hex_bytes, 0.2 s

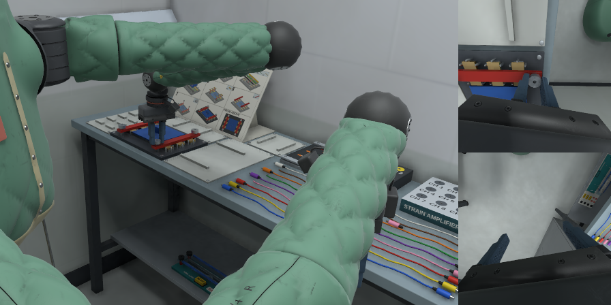R 209 428 637, 0 100 0, 19 0 98, 110. L -204 626 1543, 0 100 0, -83 0 -56, 23. Base. Camera 1500, 2 39 92, 100 -5 0

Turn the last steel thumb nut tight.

8008008008008008000008008008008007FFD58E38800800800
